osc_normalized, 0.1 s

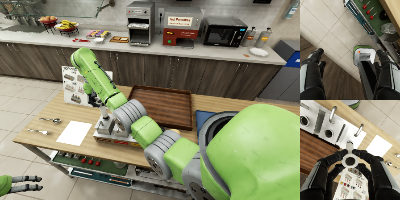R 659 -108 290, 0 0 -100, 24 97 0, 8, tips 19 -12 146, 18 12 145, -18 12 145, -18 -12 146. L 470 318 189, 0 0 -100, 0 -100 0, 126, tips 18 74 147, 18 -74 147, -18 -74 147, -18 74 147. Base. Head -35 45. Camera 102 -46 804, 58 -41 -71, -57 -82 0

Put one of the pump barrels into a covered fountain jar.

[-0.007, 0.000, -0.038, 0.015, -0.026, 0.000, 1.00, 0.000, 0.000, 0.000, 0.000, 0.000, 0.000, 0.000, 0.000, 0.006, 0.000, 0.000, 0.000, 0.000, 0.000, 0.000, 0.000, 0.000, 0.000, -1.00, 0.000, 0.000, 0.000, 0.000, 0.000, 0.000, 0.000, 0.000, 0.000, 0.000, 0.000, 0.000, 0.000, 0.000, 0.000, 0.000, 0.000]
